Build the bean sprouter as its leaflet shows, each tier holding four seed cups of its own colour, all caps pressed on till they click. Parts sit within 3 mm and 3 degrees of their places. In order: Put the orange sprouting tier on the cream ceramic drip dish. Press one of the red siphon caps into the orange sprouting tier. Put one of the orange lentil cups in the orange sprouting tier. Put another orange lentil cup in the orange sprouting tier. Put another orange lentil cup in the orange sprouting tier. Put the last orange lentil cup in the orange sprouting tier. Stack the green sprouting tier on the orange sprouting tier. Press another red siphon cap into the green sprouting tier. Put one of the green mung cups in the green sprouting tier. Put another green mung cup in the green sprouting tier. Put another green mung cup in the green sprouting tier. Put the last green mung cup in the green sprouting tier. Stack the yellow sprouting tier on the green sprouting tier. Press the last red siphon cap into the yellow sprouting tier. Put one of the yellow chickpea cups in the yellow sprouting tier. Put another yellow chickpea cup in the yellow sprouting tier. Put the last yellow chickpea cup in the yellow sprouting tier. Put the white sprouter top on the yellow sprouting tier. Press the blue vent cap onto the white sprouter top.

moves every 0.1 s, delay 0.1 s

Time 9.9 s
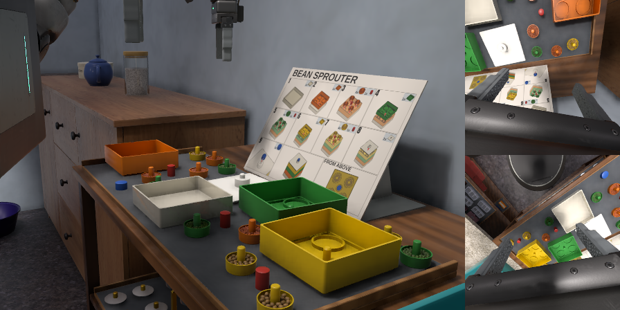C514 R466502430500600500485500599110e467424364 L497514536500600500485500599110e435440547

hold
B499500505
B497500518
L499500501 B495500535
B493500550
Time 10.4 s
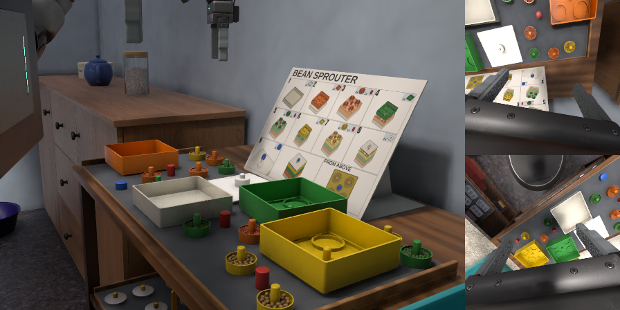C514 R465503433500600500480500598110e469424368 L490514541500600500480500598110e428440549

L497500503 B491500561
B490499567
R499500500 B491499567
B492499559
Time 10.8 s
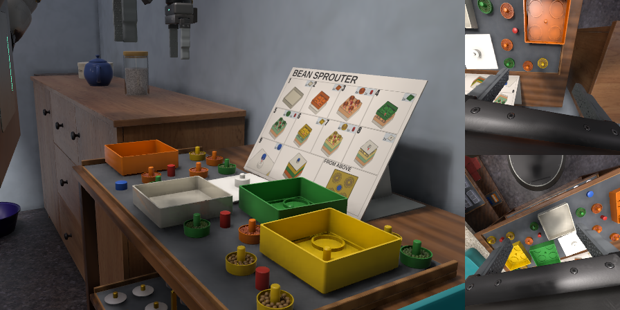C514 R457502448500600500461500592110e474424384 L461514558500600500461500592110e398440553

B493500548
R501500499 B494500533
L502499498 B497500517
hold
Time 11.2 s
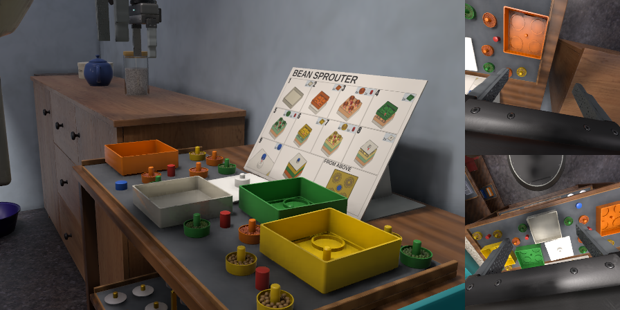C514 R451502454500600500452500588110e475424393 L443513565500600500451500587110e382440553

R502500499 L503500498
R502500499
L500500500
hold
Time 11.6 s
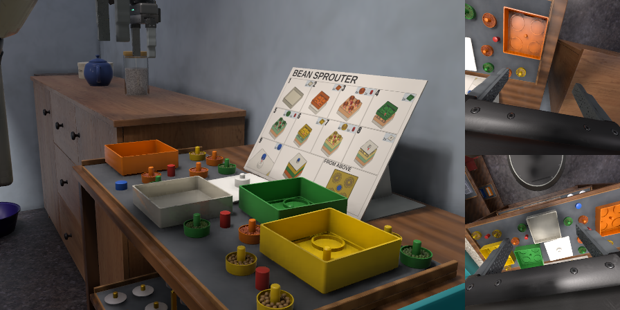C514 R452502454500600500452500588110e475424393 L444514564500600500451500587110e382440553

hold
hold
hold
L500507497500503500460
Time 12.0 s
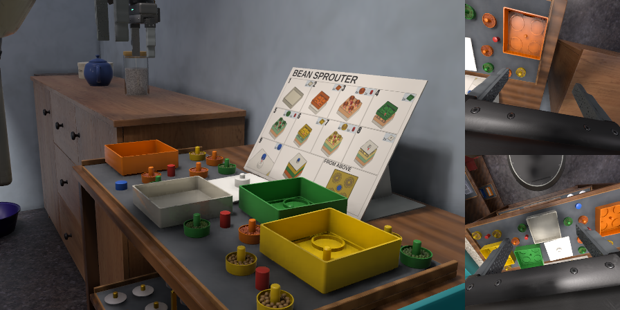C514 R452502454500600500452500588110e475424393 L444513564500600500451500587110e382440553

L500516493500507500460
L500528488500512500460
L500538484500516500460
L501543481500519500460
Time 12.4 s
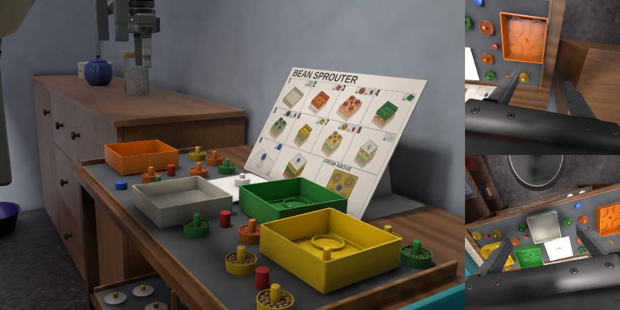C514 R452502454500600500452500588110e475424393 L444526559500600500469500595054e382444557

L501545481500519500464
L500544481499519500500e509525515
L500545480499519500500e511531517
L500544481500520499500e513532516
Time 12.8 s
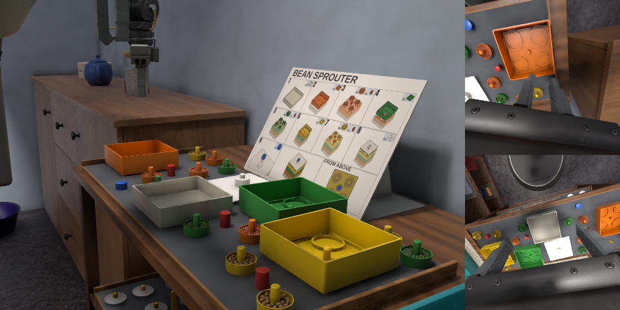C514 R452502454500600500452500588110e475424393 L444545551499600500496500600025e387455563

L500545481500520499500e515527511
L500544481500519500500e517528509
L500543481500518500500e519532508
L501534486500513500500
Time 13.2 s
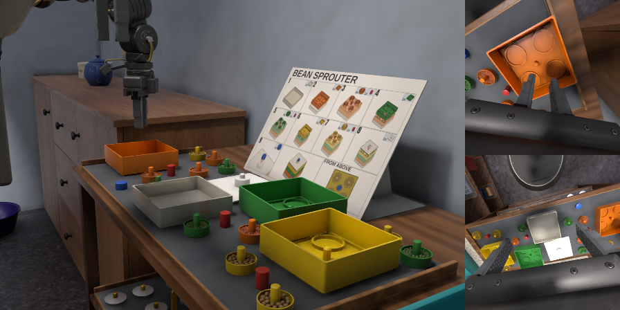C514 R452502454500600500452500588110e475424393 L444561544499600500520500598025e394467567

L500525492500508500500
L499513496
L499504499499501499500
hold
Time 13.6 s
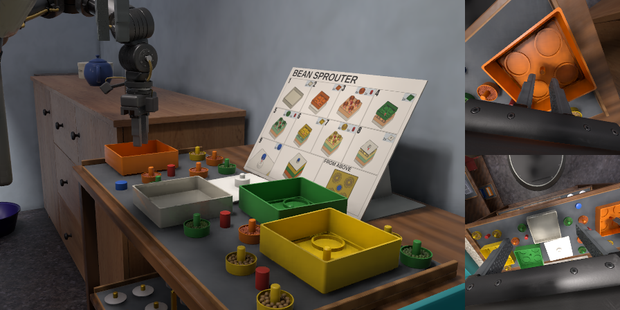C514 R452502454500600500452500588110e475424393 L444568542500600500527500596025e396472568

L500499500500500500500
hold
hold
L500511500
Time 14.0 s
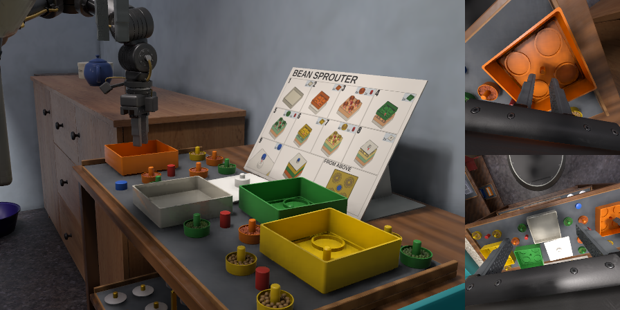C514 R452502454500600500452500588110e475424393 L445568542500600500528500596025e396472568

L500522500
L499528500
L500525500e504525506
L500518500
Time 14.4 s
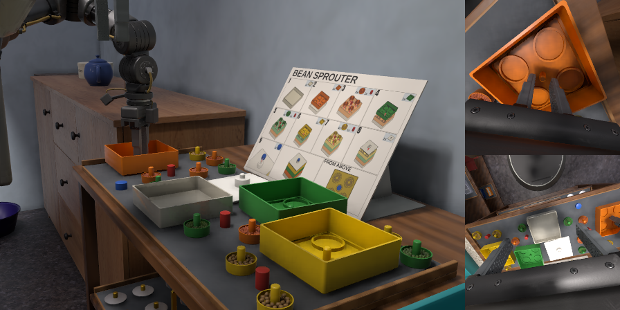C514 R452502454500600500452500588110e475424393 L444578542500600500528500596025e399479570

L500511500
hold
hold
hold
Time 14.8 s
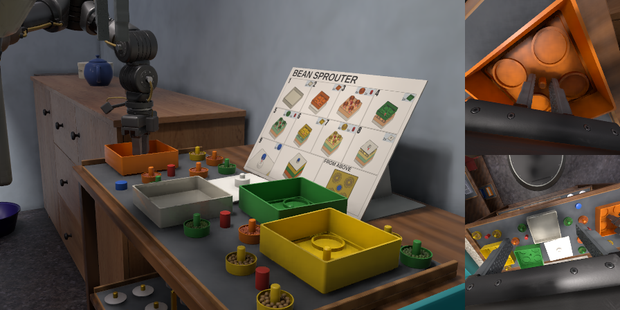C514 R452502454500600500452500588110e475424393 L444580542500600500527500596025e399482570

L500500500500500500475
hold
hold
hold
hold
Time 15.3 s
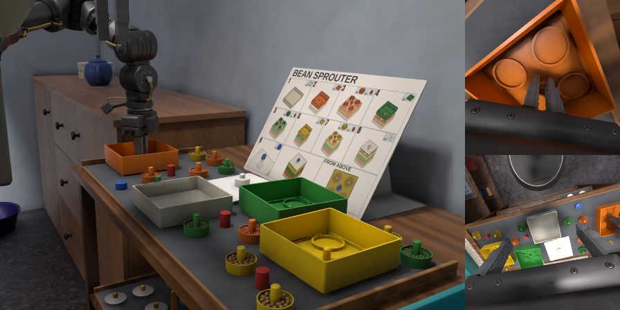C514 R452502454500600500452500588110e475424393 L444581542500600500527500596011e399482571

hold
R502503497500501500460 L500495499
R507508492500503500460 L500487499
R515516485500505500460 L503477493
R524525476500508500460 L508467481
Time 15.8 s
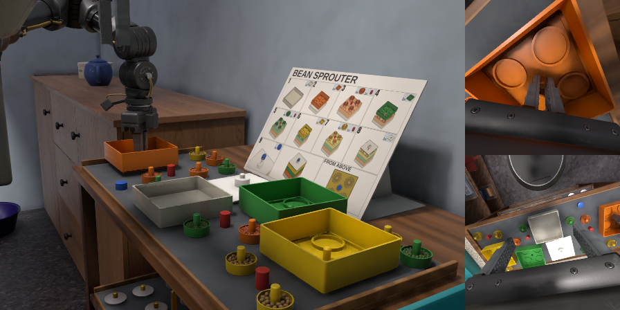C514 R456507450500600500456500590079e479426390 L445574540500600500527500596011e398479570

R529532470500510500460 L515467468
R532534467500511500460 L519476458
R532534468500512500472 L521487452e537487475
R531534468500512500500 L521493450e541489470
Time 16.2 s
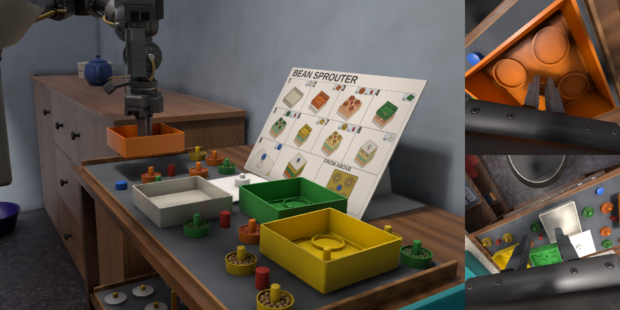C514 R467519439500600500469500595029e491434381 L452566526500600500527500596011e410472562

R530534468500511500500 L521497450e541493468
R530533468500511500500 L522498449e539497467
R531534468500512500500 L522498449e538498464
R531534469500511499500 L522498450e535498463
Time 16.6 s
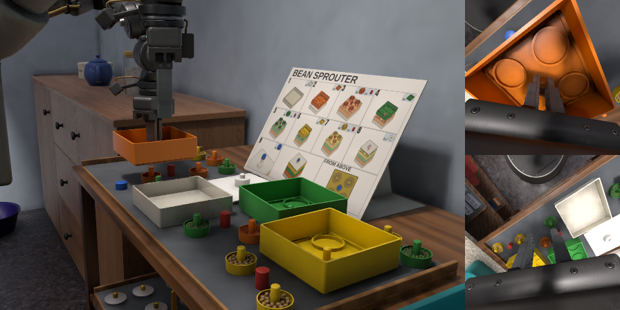C514 R482535424499600500488500599029e502445370 L462565502499600500527500596011e427470548

R531534469500511499500 L521498450e533499461
R531534469500511499500 L522499449e532501458
R530533469500511500500 L522498450e529501457
R530533468500511500500 L522498449e526501456
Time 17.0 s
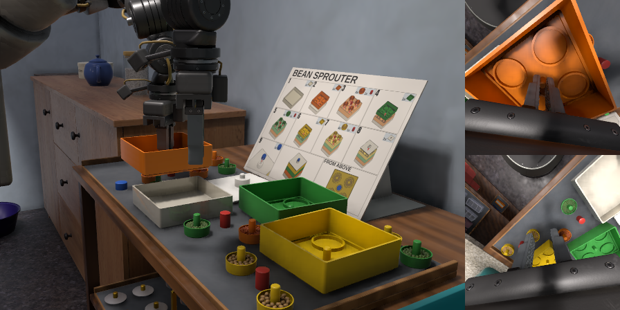C514 R495550412499600500503500600029e509457357 L472564481499600500527500596011e440470531

R531534469500512499500 L520500451e523503456
R531534469500512499500 L519502455e520505458
R531533469500511499500 L514506467
R530533470500511500500e500526471 L508512482
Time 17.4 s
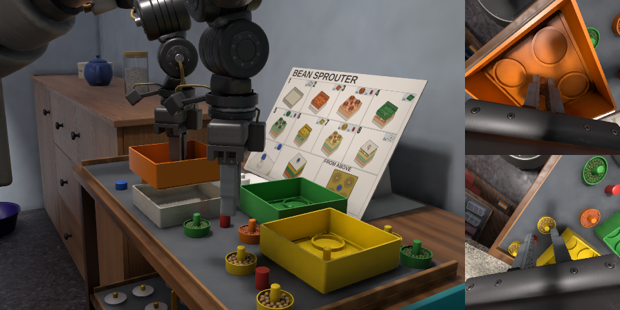C514 R508564398500600501520500598029e512471344 L479566465499600500527500596011e449471514

R525530475500509500500e499522478 L503513494
R517523484500506499500e500518486 L500508500
R509514492500503499500
hold
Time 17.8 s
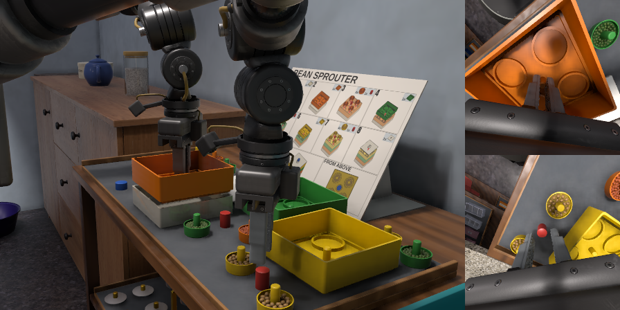C514 R514573392499600500527500596029e512479337 L479569464500600500527500596011e450474513

hold
hold
hold
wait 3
R499506501 L500502500
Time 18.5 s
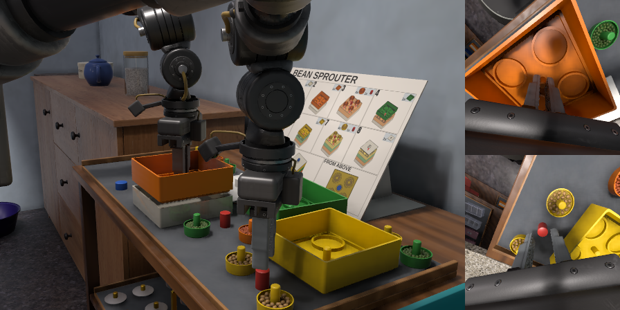C514 R514573392500600501528500596029e512479336 L479569464500600500527500596011e450474513

R500513501 L500505500
R500516500 L500507500
R500514500 L500506500
R500510500 L500505500
